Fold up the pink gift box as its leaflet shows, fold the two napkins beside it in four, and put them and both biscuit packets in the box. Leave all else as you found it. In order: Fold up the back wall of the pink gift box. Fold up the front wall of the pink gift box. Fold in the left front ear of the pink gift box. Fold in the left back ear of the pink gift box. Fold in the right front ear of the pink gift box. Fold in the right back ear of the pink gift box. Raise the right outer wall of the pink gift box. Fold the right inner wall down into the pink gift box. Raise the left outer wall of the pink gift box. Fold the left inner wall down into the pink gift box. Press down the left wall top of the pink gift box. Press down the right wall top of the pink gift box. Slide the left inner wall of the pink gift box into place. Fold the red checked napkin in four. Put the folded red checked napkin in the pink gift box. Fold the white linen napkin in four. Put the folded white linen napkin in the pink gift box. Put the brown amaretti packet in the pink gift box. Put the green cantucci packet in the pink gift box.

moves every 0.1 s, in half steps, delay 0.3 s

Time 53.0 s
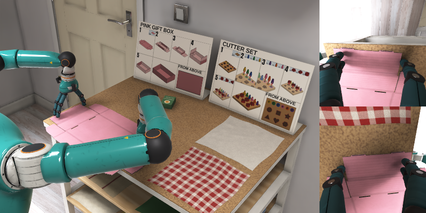C532 R487717517495600494434492426126t500425646i512574646m488574647e498654446 L399717597496600495567506574126t500574646i512426647m488426646e327658592

R490500490500496500500 L482500481500498500500
R490500490 L484500483498496500500
R490500492 L487500484
R493502493498498502500 L487502488
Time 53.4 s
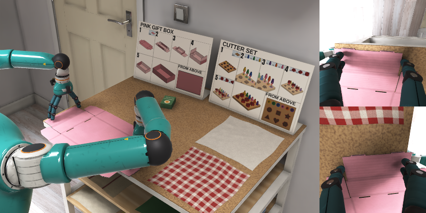C532 R484717514495600494435492424126t500425645i512574646m488574647e498654444 L394717592496600496565506576126t500575646i512426647m488426646e322658592

R493502495 L488502490
R493500495500498500500 L490502490500498502500
R495502493 L490502492
R497502495 L493500493
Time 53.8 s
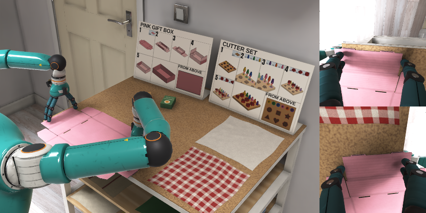C532 R483717512495600494437492423126t500425645i512574646m488574647e498653442 L391717589496600495564507577126t500575645i512426647m488426646e319657592

hold
hold
R499484504 L502494500i500502500m500502500
R498470509t500503501m500499500 L502486500t500495502i500503501m500503501
